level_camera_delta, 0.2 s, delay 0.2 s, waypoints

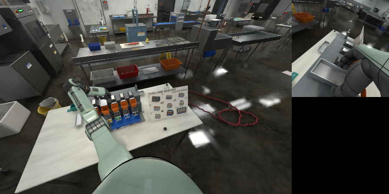R -370 603 597, -9 97 24, 94 0 34, 61, tips 19 16 148, 30 96 150, 8 96 150, -13 48 79. Base. Head 3 45. Camera 881, 0 71 71, 100 0 0

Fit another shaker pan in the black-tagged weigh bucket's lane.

R496463495500499500502t499499500i500502500m500502499r500501499 B500500500 E500500
